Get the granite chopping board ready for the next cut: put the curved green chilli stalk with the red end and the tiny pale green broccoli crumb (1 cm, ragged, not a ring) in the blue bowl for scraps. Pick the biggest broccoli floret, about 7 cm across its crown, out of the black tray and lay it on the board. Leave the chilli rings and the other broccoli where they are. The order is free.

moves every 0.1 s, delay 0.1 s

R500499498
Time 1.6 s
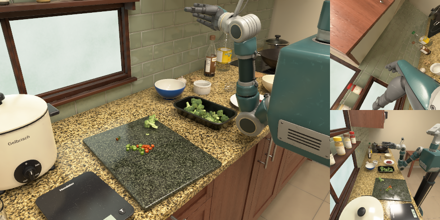C527 R523523500407487535535502594096t515488623i521606624m504606625r487607622l472604602e577611459

Rm500498500
Ri498500500m500481499r500489501l500498501
Ri496500500m500456485r500458494l502476507
Ri495500500m502445462r502437467l506446496
Rm502460457r503451448l507440468
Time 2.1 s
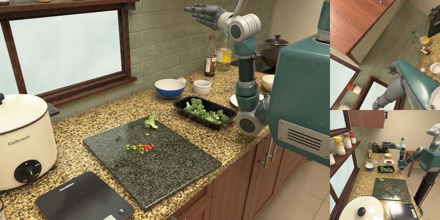C527 R523523500407487535535502594091t515488623i519605624m504583622r487589622l472597606e577610459

Ri498500500m502484470l505463455
Rm501496488l501490466
Rm500499494l500500486
Ri500499500m500500495r500500495l500501494
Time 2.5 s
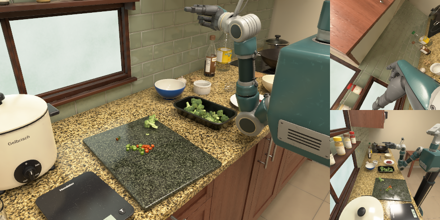C527 R523523500407487535535502594072t515488623i515605624m506544579r490540571l479538566e577610459

R497499498501500495500t500506501i500494501e504495511
R493498497503499488500t500511501i500489501e508484528
R491498497504499482500t500512501i500486498e508477535
R490499497504498480500t500511499i500486492e502476530
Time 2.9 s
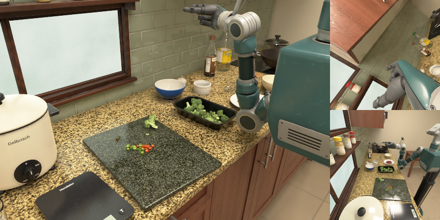C527 R521523500406493534534498594062t515494624i515598625m506544574r490540566l479539560e579608464

R490499495504498480500t500511493i500486484e494480519
R490499494505498481500t500513485i500489486e491482514
R489500493506497481500t500510484i501490491
R489501494507497481500t501508489i502490497
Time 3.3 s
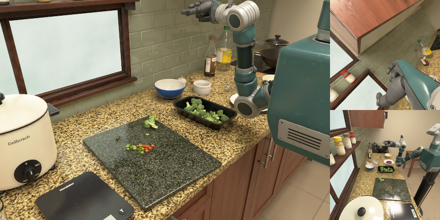C527 R517524499407517533530484594035t516511617i516578610m506544574r490540566l479539560e577599473

R488503494507497482500t501511495i501495499
R487505493508496483500t501510498i500495500
R485507492509495483500t500501499i500496499l500500499
R484509491510495483500t500505498i502489496m500500497r500500498l500500498
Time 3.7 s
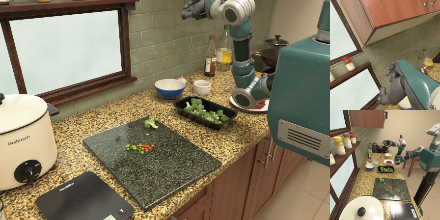C527 R512526497413537531520469593019t517523606i517570607m506544574r490540566l479539560e576593478

R483511490510495484500t500499500i500500501m500500501r500501500l501500500
R483513489511495485500t501502501m500500501e508495508
R483516489512494486500t501503500i500500501m500500501r500501500
R483518488513493487500t500502500i499501500m500500501r499500500
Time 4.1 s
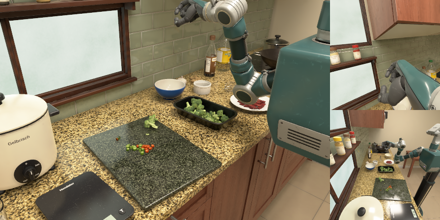C527 R506531494421552532504453588015t517525606i518566608m506544574r490540566l479539559e578590481

R482520487513491488500i500501500
R482521487513491488500r500499500
R482523488512490489500
R483524488512488489500
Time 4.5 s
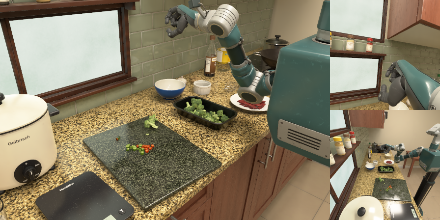C527 R499540490428560534485439578013t517527606i517567608m506543575r490540566l479539560e582590482

R483525487511487490500e518502505
R484526487510486490500
R483528486508485490500
R483529486506484490500
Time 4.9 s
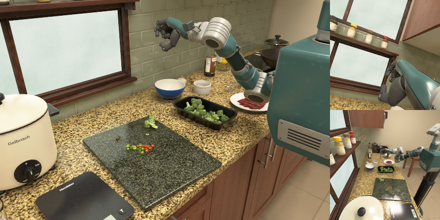C527 R492550486432566532463431563014t517527606i518567608m506543575r490540566l479539560e588591484

R483531486504484491500
R483534486502483491500
R483536485499482492500e513499504
R483538485496483492500
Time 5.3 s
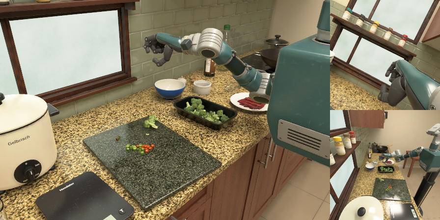C527 R485563480436573522441434547014t517527606i518567608m506543575r490540566l479539560e593592485

R483539485494484492500
R482540484492484491500
R482541483490486490500
R483542483489487490500
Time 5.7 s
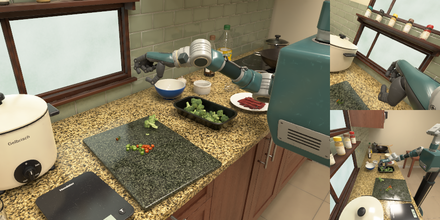C527 R478580474442582501424446536014t517527606i518567608m506543575r490540566l479539560e595592485

R483542483488489489500
R483542483487490488500
R483541482488492487500
R483541482488493487500
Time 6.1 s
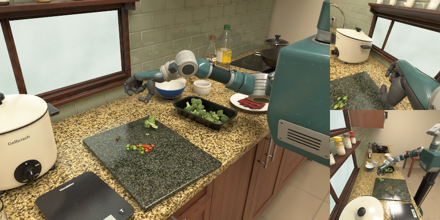C527 R471598467457588479412464530014t517527606i518567608m506543575r490540566l479539560e590592484

R485539483489494487500
R486536485490496487500e476498491
R489530487491497488500
R491525489493498491500
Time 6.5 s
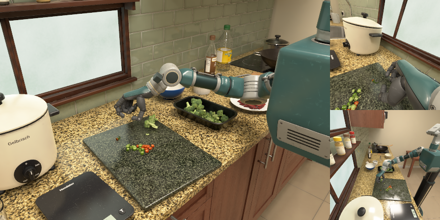C527 R465614460476589461405486526014t517527606i518567608m506543575r490540566l479539560e581592480

R494517492495498494500
hold
hold
hold
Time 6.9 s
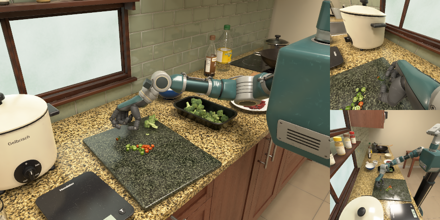C527 R463622457486587453403498524014t517527606i518567608m506543575r490540566l479539560e575592478

hold
R500500498
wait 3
R500499497
hold
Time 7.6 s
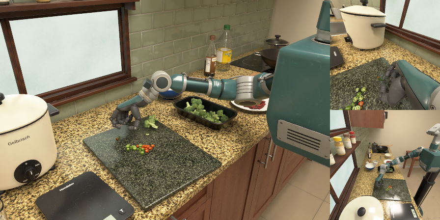C527 R463622457486587454403497525014t517527606i518567608m506543575r490540566l479539560e575592478

hold
hold
R494504494
R488508489
R485511486
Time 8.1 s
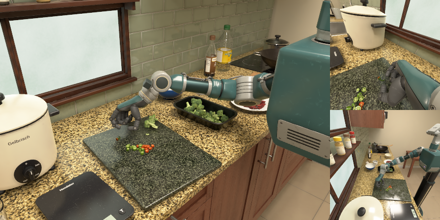C527 R462622456486587454403497525014t517527606i518567608m506543575r490540566l479539560e575592477

R487511487
R491512491
R496511495
R499507498
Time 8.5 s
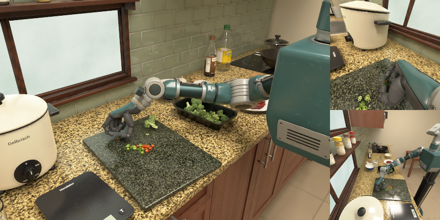C527 R456627452486587453403497524014t517527606i518567608m506543575r490540566l479539560e569594473

hold
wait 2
R500500499
R500501499
R500502499
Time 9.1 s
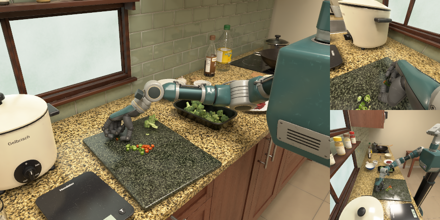C527 R456629451486587454403497524014t517527606i518567608m506543575r490540566l479539560e569594472

R500502498
R501502498
R501503498t500499501
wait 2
Rt500504501i500495500
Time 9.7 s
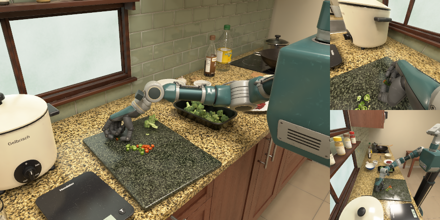C527 R456629452486587453403497525013t518527605i518567608m506543575r490540566l479539560e569595472

R500502498
Ri500495500
Ri501495500
Rt500502500i501495500
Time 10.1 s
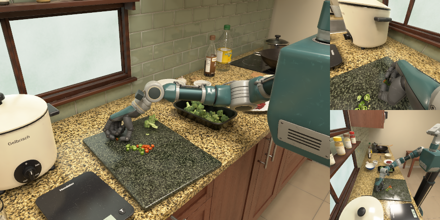C527 R456629452486587453403497525008t518530606i518562608m506543575r490540566l479539560e569594472

Rt499503500i500495500
Rt499504500i500495500
Rt499504500i500495500
Rt499504501i500495500
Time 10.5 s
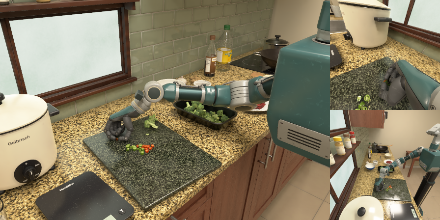C527 R456629452486587453403497524002t518533606i518556608m506543575r490540566l479539560e569594472

R501503499t499500500i500499499m500500499
Rt500502499i501497498m500500498r500501498l500500499
Rt500502498m500500497r500500497l500500497
Rt500503499i501496498m500500497r500500497
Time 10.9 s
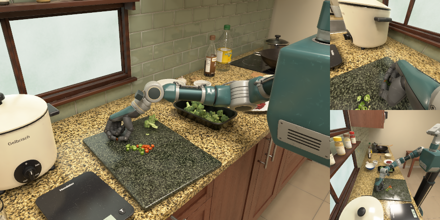C527 R456629452486587453403497525000t518534606i519555608m506543573r490540565l479539559e569595472

Rt499503499m500500497r500500497l501500497
Rm500500497r500500497
Rm500500497r500500497l500501498
hold
R500500499m500500497r500501498l500501498
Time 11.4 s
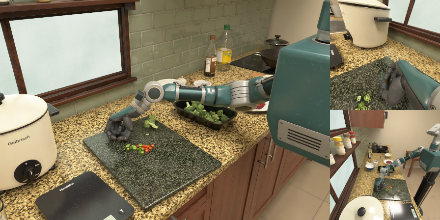C527 R456630452486587454403497525000t519535606i519555608m506544568r490540560l479540555e569595472

R500498499
R500495499
R500492498t500501499i500497499m500501500r499501500
R501488498l500500501
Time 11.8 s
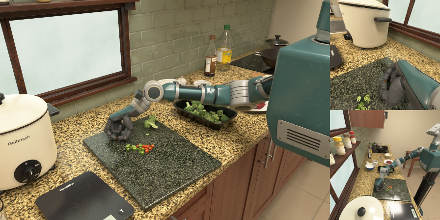C527 R456628452486587454403497525000t517535606i519555608m506544566r490541559l479540553e569594472

R501487498m500500501r500501501
R500489499
hold
hold
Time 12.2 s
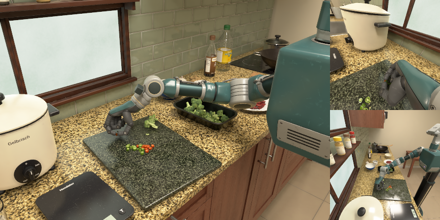C527 R456624452486587454403497525000t518535606i519555608m506544567r490542560l478540554e569593473

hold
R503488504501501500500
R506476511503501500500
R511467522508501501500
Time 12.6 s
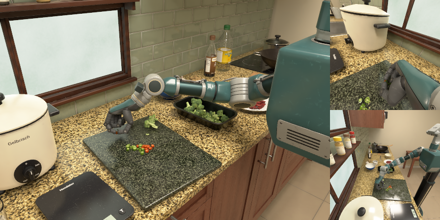C527 R457621453485588454403497525000t518535606i519555608m506544567r490542560l478540554e569593474

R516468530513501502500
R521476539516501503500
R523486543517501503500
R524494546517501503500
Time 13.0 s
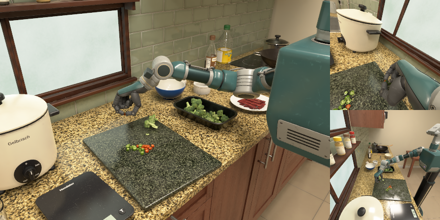C527 R464611467482594471404489526000t518535605i519554608m506544567r490542560l478540554e575587482

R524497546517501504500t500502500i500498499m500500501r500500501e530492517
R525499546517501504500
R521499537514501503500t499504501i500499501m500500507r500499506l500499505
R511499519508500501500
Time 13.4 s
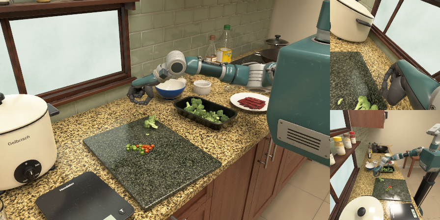C527 R474609487477597495405479523000t518537605i519552607m506544568r490542561l478540554e588584488

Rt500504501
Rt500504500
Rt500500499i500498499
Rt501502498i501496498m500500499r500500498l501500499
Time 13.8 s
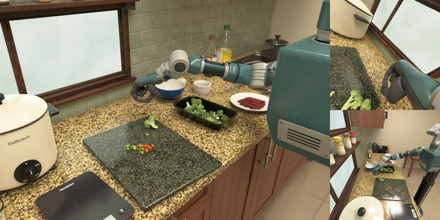C527 R475609490477597499405477522000t517540607i519552608m506543574r490541566l478539559e591583490

Rm500500498l501500498
R502503507496503500500t500500499i500500499
R503508518490507500500t500494502i499508500m499500500r499500500l500500501
R504512526485510500500t500489500i498515500m500500502r500500502
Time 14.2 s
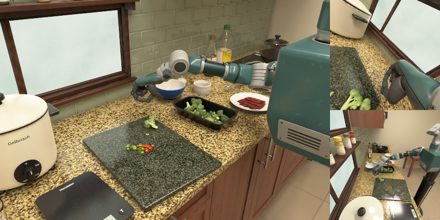C527 R476610492477597496406478526000t517539606i519552607m507544572r490541564l479539557e591583490

R505513528483510500500t500488501i498514500m500500502r500500502
R505513527483511499500t500492501
R505513526483511499500t500496500
R504516524484511500500i500501500
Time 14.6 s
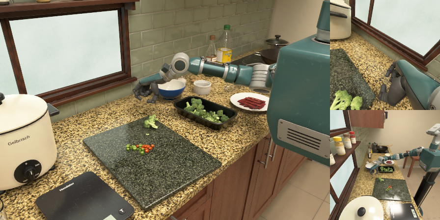C527 R478615503475594476411487543013t517527607i517567607m506543574r490541566l479539559e592585489

R504519522484511500500t500500499
R503522516488508500500
R502523510494504500500
R501517503
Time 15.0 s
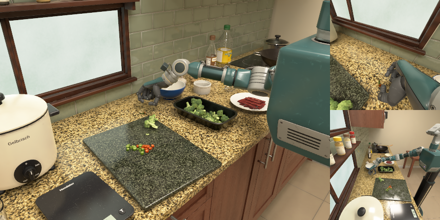C527 R479623511471588462417497556014t518527606i517567607m506544574r490541566l479539559e591587488

R501508500500501500500
hold
hold
R500499498
hold
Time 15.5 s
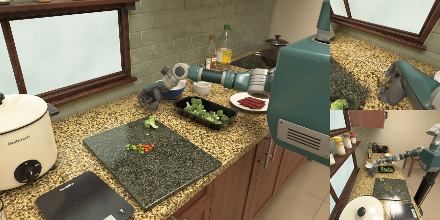C527 R479627512470587461418497557014t518527606i517567607m506544574r490541566l479539559e591588487

hold
R496503495500503500500
R491509490500508499500
R491514488500510499500
R494514491500507500500
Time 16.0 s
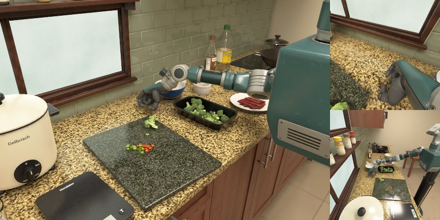C527 R477629511469587463421498561014t518527606i517567607m506544574r490541566l479539559e590590486

R498510495500504501500
hold
hold
hold
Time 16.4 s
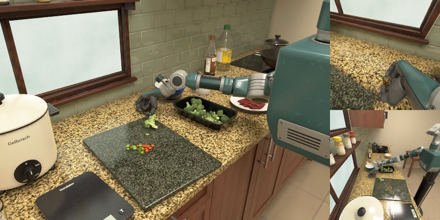C527 R476633509466587465425497566014t518527606i517567607m506544574r490541566l479539559e590592484

hold
R500500499
R500501499t499501500i500499500
Rt499505500i500495500
hold
Rt500504500i501495500
Ri501495500
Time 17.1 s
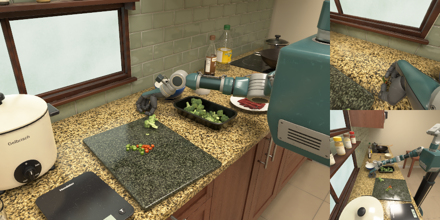C527 R476633509466587465425497566008t518530606i518563608m506544574r490541566l479539559e590592484

Ri501495500
Rt499502500i500495500
R500501498t499503500i500495500
Rt499504500i500495500
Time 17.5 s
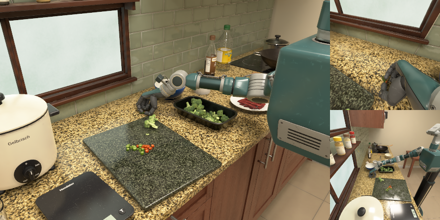C527 R476633509466587465425497566003t518532606i518557608m506543574r490541566l479539559e590592484

Rt499501501i500499500
Rt500501499i501498498m500500499r500500499
R501502498t500502499i501497498m500500497r500500497l500500497
Rt500503499i501496498
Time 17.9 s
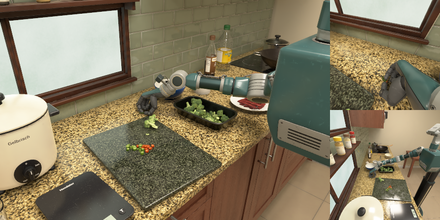C527 R476633509466587465425497566001t518534606i519556608m506544573r490541565l479539559e589592484

Rm500500497r500500497
R500502499m500500497r500500497l501501498
Rm500500497l501501498
Rm500500497r500500497l500501498
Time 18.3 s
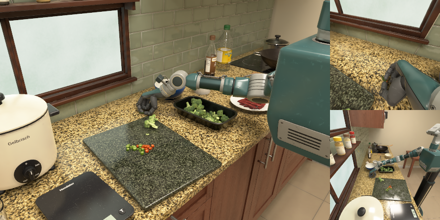C527 R476633509466587465425497566000t518535605i519555607m506544569r490541561l479540555e590592484

hold
R500500498m500501498r500501498l500500498
R500497498
R500494499
R500490499t500501500i500498499
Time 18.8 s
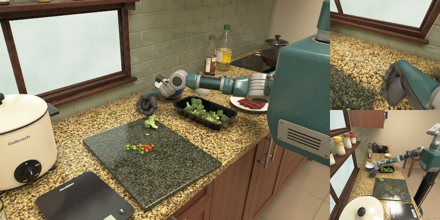C527 R476633509466587465425498566000t518535606i519555607m506545566r490541558l479540553e590592484

R501488498t500502500i500498500m500500501r499500501l500500501
R501486498m500499501
R500490498m500499502l500500502
Ri500498499r500500501
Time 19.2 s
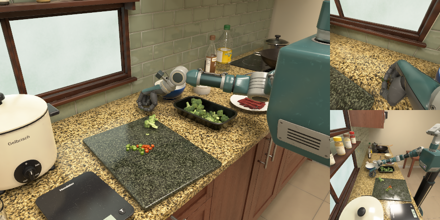C527 R476628509466587465425497566000t518536606i519553608m506544567r490541559l478540553e590591485

R500499498t500502499
hold
hold
hold
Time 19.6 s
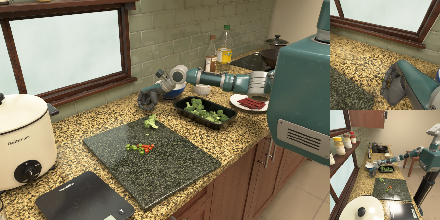C527 R476628509466587465425497566000t518536606i519553608m507543568r490541560l478540555e590591485

R502488502502501501500i501497499
R504475507504502503500
R509464515508504507500
R515463521510505510500
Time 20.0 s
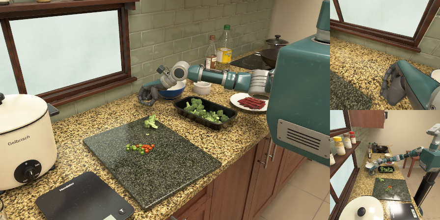C527 R477621511463587469426493567000t518536606i520552608m506544568r490541560l478540555e592590486

R521469529511506511500
R524477536512506512500
R526487541512507512500
R528494542512507512500e530502500
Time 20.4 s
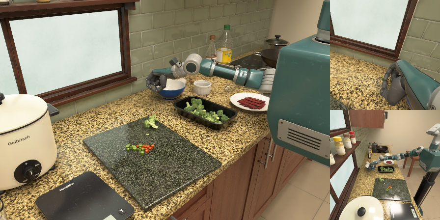C527 R485610525447584487435470570000t518536606i520552608m506544568r490541560l478540555e603589488

R529499542511506512500
R527501542510505510500
R521507539506503506500
R513514535
